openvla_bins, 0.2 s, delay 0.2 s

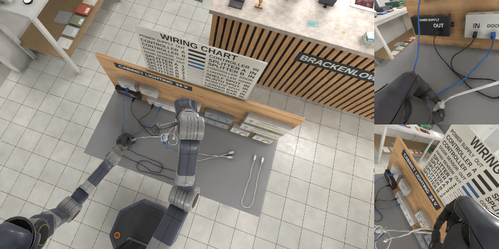R -22 -29 869, 0 32 95, -16 -94 31, 0, tips 17 38 107, 19 52 109, 7 45 63, -10 43 56, -22 42 51. L -330 96 1408, 43 12 90, 36 89 -29, 0, tips 15 -37 124, 16 -58 125, 7 -45 63, -10 -42 56, -22 -41 51. Base. Camera 1402, 0 -31 -95

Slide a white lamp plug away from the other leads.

128 128 128 128 128 128 0 128 128 128 128 128 128 128 128 128 128 128 128 128 128 128 126 127 128 128 127 129 0 128 128 128 128 128 128 128 128 128 128 128 128 128 128 128 128 128 128
